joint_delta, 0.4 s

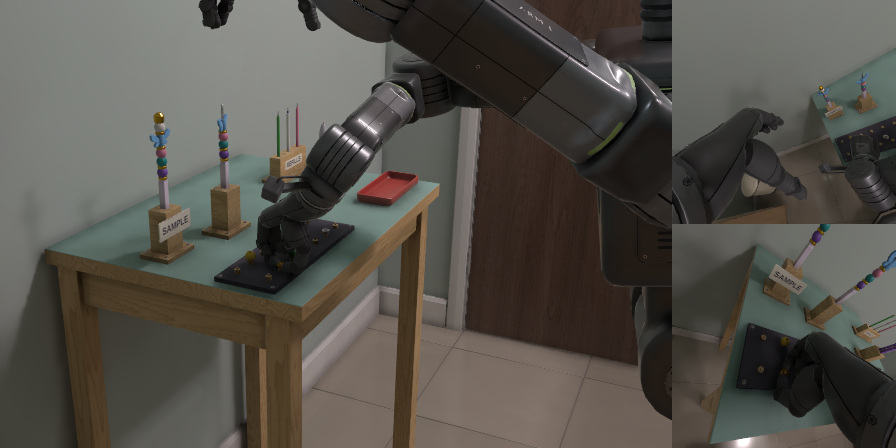R joints 89 19 -97 99 -134 97 -66, 521 -57 -4, 0 0 -100, 85 -53 0, 2, tips 17 34 106, 18 57 108, 6 44 67, -10 41 59, -22 40 54. L joints 131 24 -82 90 87 -96 66, 501 55 377, 0 0 -100, -100 0 0, 96, tips 15 12 123, 21 -106 124, 4 -106 125, -13 -107 122, -28 -104 102. Torso joints 205. Camera 155 1012 507, 24 -90 -36, -96 -26 1

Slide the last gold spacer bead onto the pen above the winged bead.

R514502510508515511495498t500503499i500497499m500500501r500500500l500500500
